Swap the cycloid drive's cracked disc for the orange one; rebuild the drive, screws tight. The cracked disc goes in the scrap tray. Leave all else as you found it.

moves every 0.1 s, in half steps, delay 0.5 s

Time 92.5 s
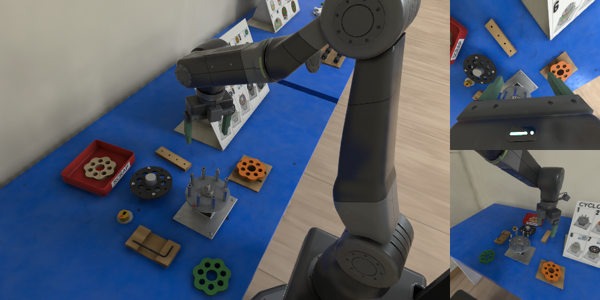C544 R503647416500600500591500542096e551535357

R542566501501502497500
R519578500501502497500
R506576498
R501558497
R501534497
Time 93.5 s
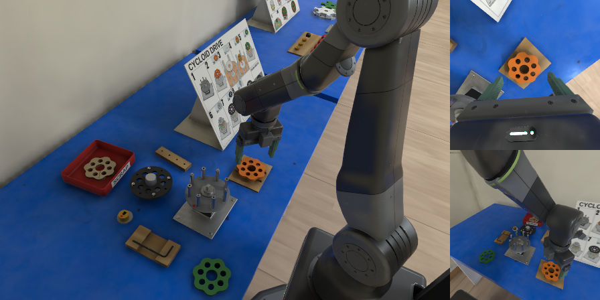C544 R536668417500600500594500534096e557535365

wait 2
R501508497500498500500
R499520498500496500500
R497530499500496500500
R499534498
R502530499
R502520499
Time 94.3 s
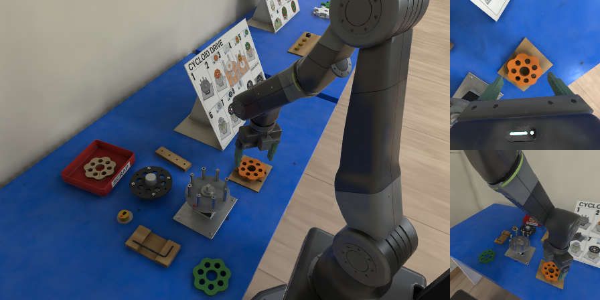C544 R536670417500600500594500534096e556536367

R499510498
R499502498
hold
R502498499500500500460
R500498500500500500460
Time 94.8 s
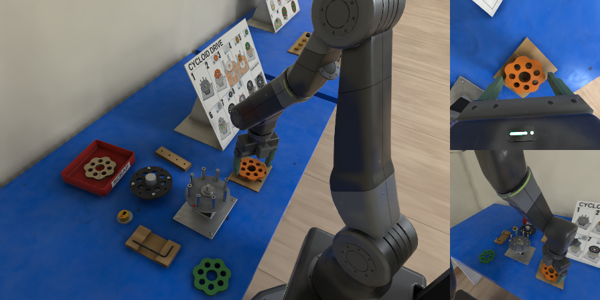C544 R536678417500600500593500536096e551540372

R499498498501500502460
R501498497501500502460
R501498497500500500490
R500500500500500500490
R500500500500500500490
hold
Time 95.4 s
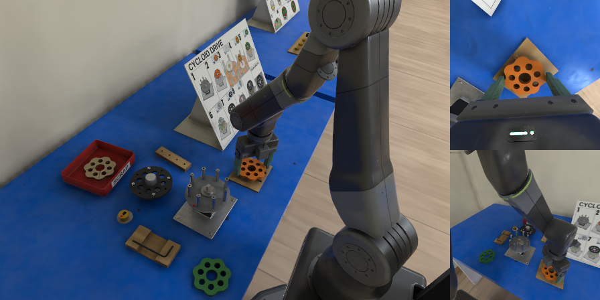C544 R535679417500600500593500536088e551540373

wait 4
R501486497
R501470497
R501448497
R499426498
R499408496
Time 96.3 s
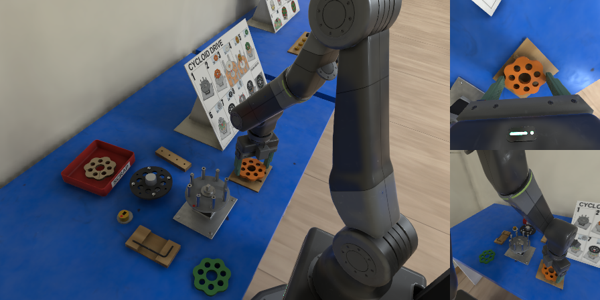C544 R536679417500600500593500536088e551540373

R495402491500502500500
R480414477500508500500
R464432459499516498500
R447458443499522498500
R434480430498526501500
